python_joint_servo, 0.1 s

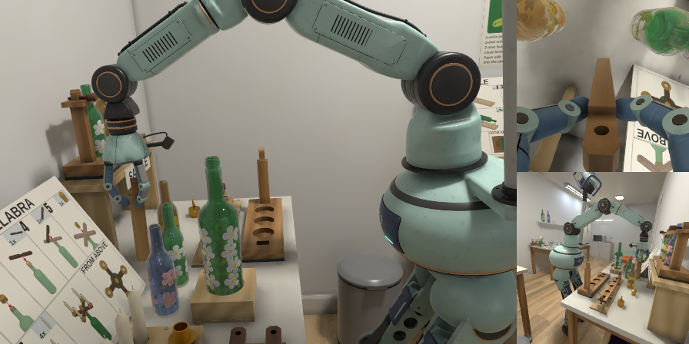R joints -2 48 65 0 59 -81, 627 24 185, 1 1 -100, 13 99 1, 19, tips 0 -19 146, 15 9 146, -14 8 145. Torso joints 290. Base. Camera 299 873 507, 6 -95 -31, -100 -4 -6
arm.servo_j([-0.034, 0.844, 1.136, 0.004, 1.034, -1.412])
arm.gripper.move(0.019)
arm.move_thumb(0.000, -0.019, 0.146)
arm.move_index(0.015, 0.009, 0.146)
arm.move_middle(-0.014, 0.008, 0.145)
torso.move(0.290)
base.move(0.000, 0.000, 0.000)

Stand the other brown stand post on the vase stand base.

arm.servo_j([0.005, 0.728, 1.278, 0.036, 1.036, -1.417])
arm.gripper.move(0.004)
arm.move_thumb(0.000, -0.013, 0.144)
arm.move_index(0.009, 0.003, 0.142)
arm.move_middle(-0.008, 0.005, 0.143)
